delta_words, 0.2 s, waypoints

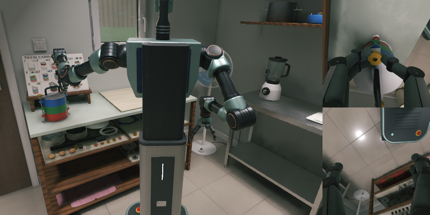R 269 671 1165, 0 100 0, -100 0 -7, 126, tips 0 -75 146, 12 74 147, -12 74 147. L -647 472 1445, 0 100 0, 71 0 -70, 15, tips 0 16 144, 12 -16 146, -12 -17 145. Base. Camera 1465, 1 38 93, 100 -3 0

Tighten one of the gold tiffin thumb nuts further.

Ri500500500m500500500 L left 1 up 1 cw 2 close 15t500471483i500526487m500523489 B500500500
